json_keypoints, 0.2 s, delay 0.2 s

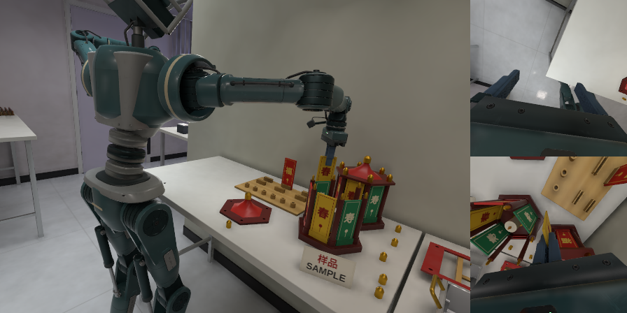R 462 -515 228, 1 0 -100, 82 58 1, 3. L 379 388 380, 1 -1 -100, 0 -100 1, 110. Base. Camera -457 -720 463, 80 54 -27, 58 -81 9
{"right": {"points": [461.2, -515.5, 348.3, 452.7, -521.8, 228.2, 471.5, -508.5, 228.4]}, "left": {"points": [377.5, 389.3, 500.2, 378.8, 323.2, 380.8, 378.8, 453.2, 379.6]}, "base": [0.0, 0.0, 0.000]}

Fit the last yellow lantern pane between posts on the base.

{"right": {"points": [456.9, -573.8, 333.5, 447.4, -574.1, 213.5, 467.5, -574.2, 213.6]}, "left": {"points": [377.5, 389.1, 500.4, 378.7, 322.9, 381.0, 378.7, 452.9, 379.8]}}
